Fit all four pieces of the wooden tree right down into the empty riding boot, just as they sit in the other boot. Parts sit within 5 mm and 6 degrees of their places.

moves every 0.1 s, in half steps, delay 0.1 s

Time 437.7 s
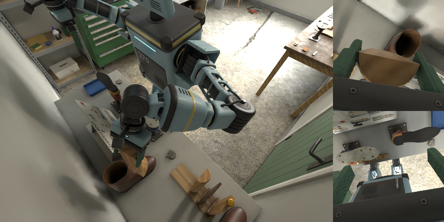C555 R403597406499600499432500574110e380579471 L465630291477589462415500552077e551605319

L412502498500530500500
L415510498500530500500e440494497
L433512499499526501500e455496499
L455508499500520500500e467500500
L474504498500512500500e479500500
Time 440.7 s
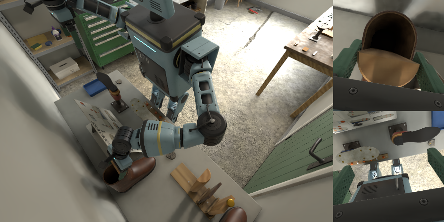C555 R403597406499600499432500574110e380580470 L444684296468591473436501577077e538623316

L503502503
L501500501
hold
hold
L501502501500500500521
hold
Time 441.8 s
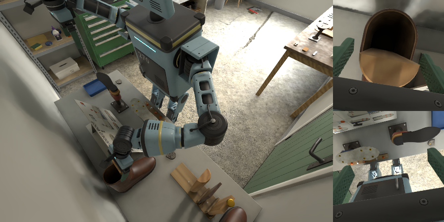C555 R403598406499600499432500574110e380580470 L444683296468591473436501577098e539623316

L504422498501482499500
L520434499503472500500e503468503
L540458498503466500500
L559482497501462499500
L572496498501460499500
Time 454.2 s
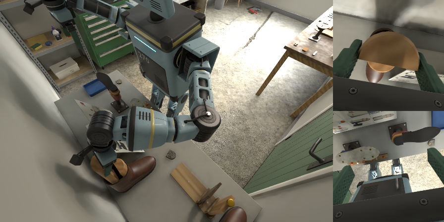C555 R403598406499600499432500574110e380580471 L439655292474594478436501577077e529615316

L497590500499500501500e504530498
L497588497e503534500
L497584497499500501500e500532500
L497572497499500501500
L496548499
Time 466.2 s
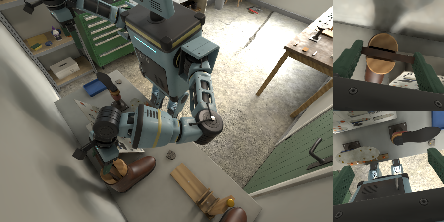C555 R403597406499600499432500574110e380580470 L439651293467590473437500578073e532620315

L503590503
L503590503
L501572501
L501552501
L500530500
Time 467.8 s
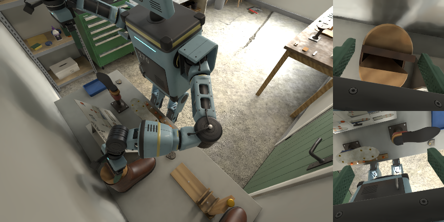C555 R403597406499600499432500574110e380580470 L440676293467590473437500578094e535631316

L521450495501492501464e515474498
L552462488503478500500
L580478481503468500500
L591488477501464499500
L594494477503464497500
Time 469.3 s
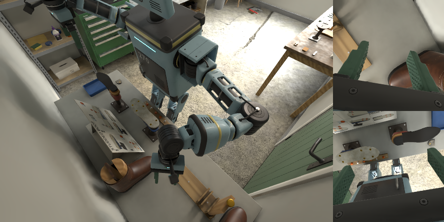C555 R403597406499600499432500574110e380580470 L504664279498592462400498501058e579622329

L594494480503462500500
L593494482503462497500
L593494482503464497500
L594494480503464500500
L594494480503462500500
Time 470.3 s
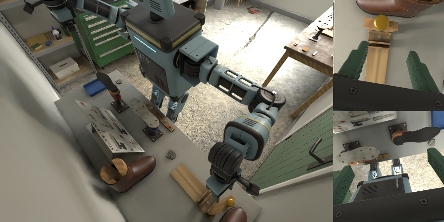C555 R403597406499600499432500574110e380580470 L553661269521594472421499439058e593620341

L520498496
L504500498500498500500
hold
hold
L500522492
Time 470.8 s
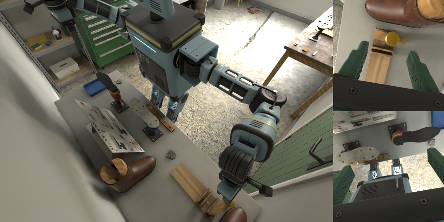C555 R403597406499600499432500574110e380580470 L559661268523594475426500433058e594619342

L502546483500502500500
L506554481
L508550483
L508546485
L508540488497502500460
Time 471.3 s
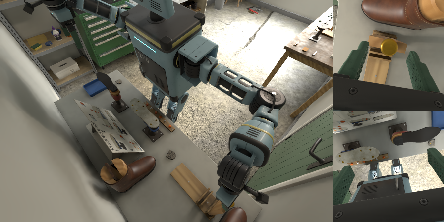C555 R403597406499600499432500574110e380580470 L560671265523594475426501433058e593620341

L507526493497502500460
L504510498500500500460
L500502500500500500460
L500500500500500500470
hold
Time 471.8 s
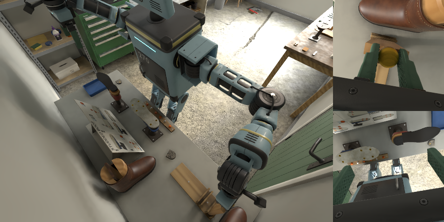C555 R403597406499600499432500574110e380580470 L561677263523594474425500434027e593620341

hold
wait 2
L500472500
L500440500
L497412500
L497394500500504500500
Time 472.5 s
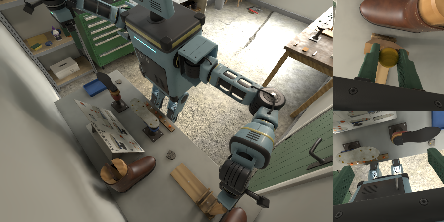C555 R403597406499600499432500574110e380580470 L561671263523594474425500434027e593619341

L497386500500518500500
L496388499499530501500
L486392501497534500500
L471398506497534500500
L448416512499536501500
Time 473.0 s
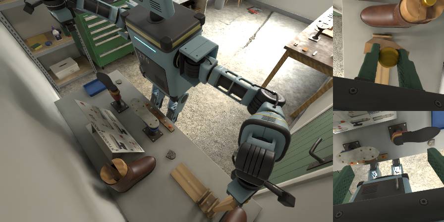C555 R403597406499600499432500574110e380580470 L559639263517594470413501451027e589618337

L430434517500538500500
L415448522500538500500
L406460526499536501500
L409468525499532501500e463490475
L413474524500528500500e466482477
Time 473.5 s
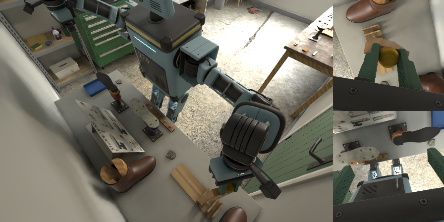C555 R403597406499600499432500574110e380580471 L538624269506594466401500484027e579617329

L413474524500528500500e468472482
L402474527500532500500e459474479
L395466529499534501500
L394470530500534500500
L395468532500534500500
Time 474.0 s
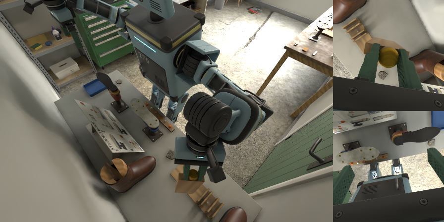C555 R403597406499600499432500574110e380580470 L515617275497594466400500510027e570612325

L394468533500534500500e435468482
L392470532499534501500e440458489
L394468530499534501500e440452494
L395472532500536500500e439450499
L395472532499536501500e436452502
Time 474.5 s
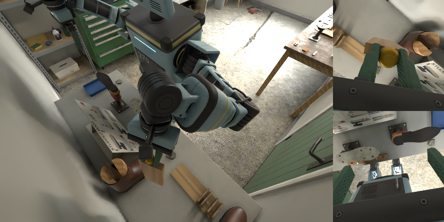C555 R403598406499600500432500574110e380580470 L485609283486594469409500541027e553602320

L398478532499534501500
L404484529499530501500
L411492527500528500500
L411500527500528500500
L420502525499524501500
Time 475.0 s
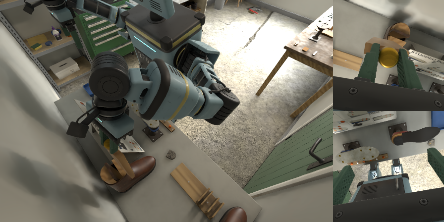C555 R403597406499600499432500574110e380580470 L458604291478594475426500567027e535594321

L439502520499520501500
L458502513500514500500
L478500507500508500500
L492500503
hold
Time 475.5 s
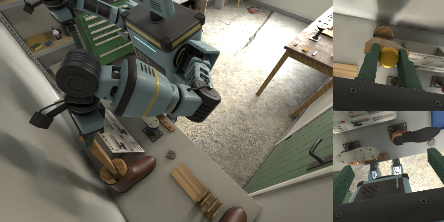C555 R403597406499600499432500574110e380580470 L443605296474594478438501578027e523592322

hold
hold
L498502496501498499500
L500508492503498497500
L498522493
L499536499
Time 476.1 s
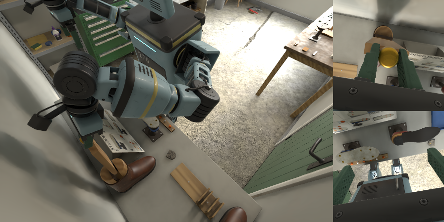C555 R403597406499600499432500574110e380580470 L443606294475595479437500578027e522593321

L501552501
L503564500
L500584500
L501598501e523540486
L501606501e526540489
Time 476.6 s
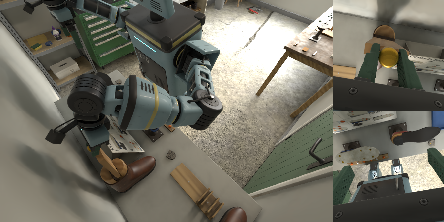C555 R403597406499600499432500574110e380580471 L443622294475594479437500578027e527601319

L501606501
L503608503
L501614501500500497500
L501618501
L501602501
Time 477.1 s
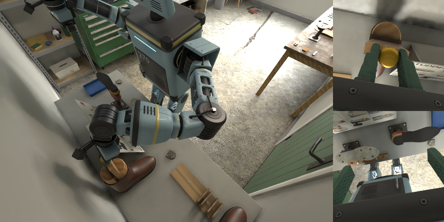C555 R403598406499600499432500574110e380580470 L443651295475594479437501578027e532613316

L503580503
L501558501
L500538500
L500520500
L500506500
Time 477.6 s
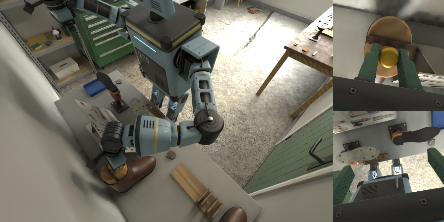C555 R403597406499600499432500574110e380580471 L443671295475594479437501578027e534621316

hold
hold
L500500500
hold
hold
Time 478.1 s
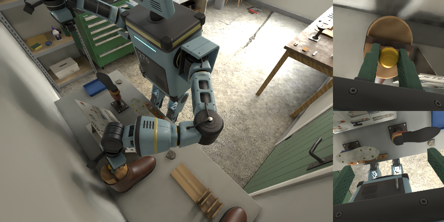C555 R403598406499600499432500574110e380580471 L443672295475594479437501578027e534621316

hold
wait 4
L500498500500500500527
L500500500
hold
hold
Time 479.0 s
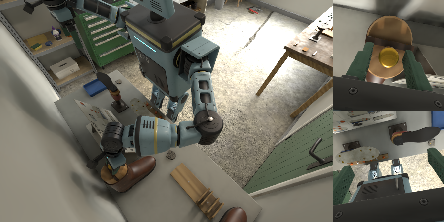C555 R403597406499600499432500574110e380580471 L443672295475594479437501578054e534621316

hold
L500486500
L501462499
L504436501
L507418507
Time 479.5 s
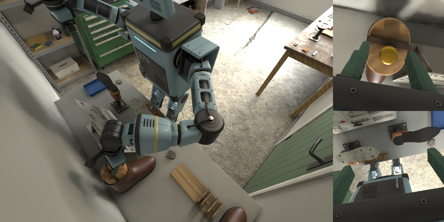C555 R403597406499600499432500574110e380580471 L443666295475594479437501578054e534620316

L513406512
L521404519
L524416519
L521432516
L513456509
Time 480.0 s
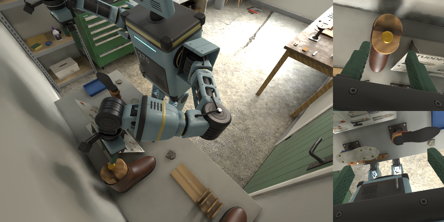C555 R403597406499600499432500574110e380580471 L448641299475594478437501578054e536610316

hold
L500498500
hold
hold
hold
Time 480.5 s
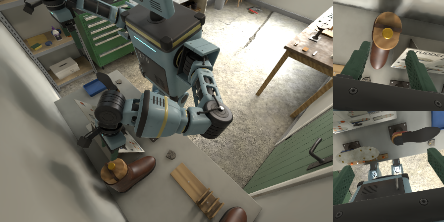C555 R403597406499600499432500574110e380580471 L449638300475594479437501578054e537609317

hold
hold
hold
hold
hold
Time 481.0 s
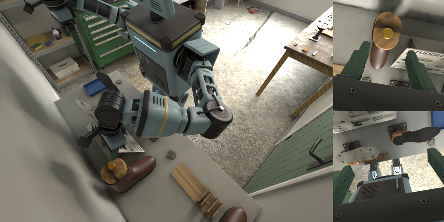C555 R403597406499600499432500574110e380580471 L449638300475594479437501578054e537609317

done
